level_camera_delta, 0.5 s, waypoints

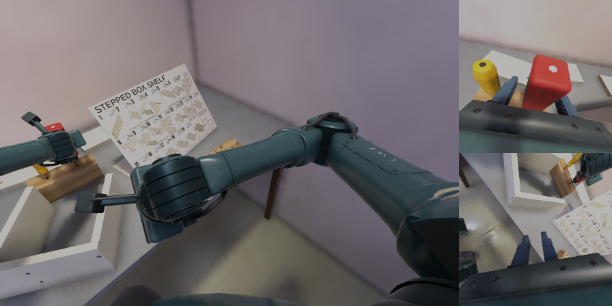R -161 354 233, -49 78 38, -32 -57 76, 23. L -517 424 511, -58 50 64, 74 -1 67, 70. Base. Head -22 42. Camera 580, 0 67 74, 100 0 0

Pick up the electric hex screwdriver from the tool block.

R500500500 L499500499500500500500 B500500500
